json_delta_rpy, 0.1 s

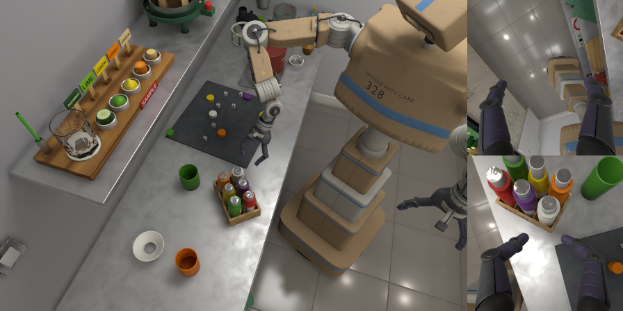R 433 -315 159, 47 1 -88, 2 -100 0, 54, tips 0 -36 146, 0 35 146. L 454 279 488, 0 0 -100, 0 -100 0, 126, tips 0 75 146, 0 -74 147. Base. Camera 1007 155 1260, -40 -39 -83, -69 73 -1

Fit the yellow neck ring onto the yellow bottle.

{"right": {"position": {"x": -19.5, "y": -10.9, "z": -6.7}, "rotation": {"roll": 0.1, "pitch": 0.5, "yaw": -4.2}, "grip": 0.44}}
